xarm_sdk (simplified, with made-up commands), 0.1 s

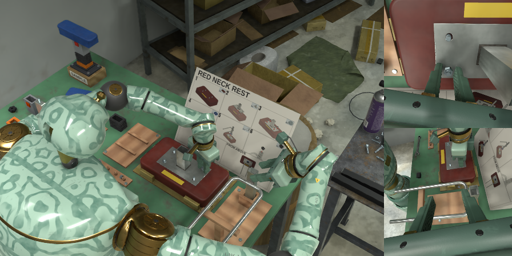R 470 -295 261, -7 74 -67, 100 9 -1, 47. L 514 -63 68, 0 0 -100, 23 97 0, 21. Base. Camera -290 -664 1298, 54 44 -72, 61 -79 -2
right.set_servo_cartesian([470.2, -295.4, 261.1, -179.5, -47.7, 94.8])
right.set_gripper_position(359)
left.set_servo_cartesian([513.6, -62.5, 67.7, 180.0, 0.1, 166.9])
left.set_gripper_position(161)
base.move(0.0, 0.0, 0.0)

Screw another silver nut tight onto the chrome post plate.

right.set_servo_cartesian([469.9, -295.4, 261.2, -179.5, -47.7, 94.8])
left.set_servo_cartesian([513.3, -62.1, 69.1, 180.0, 0.1, 194.4])
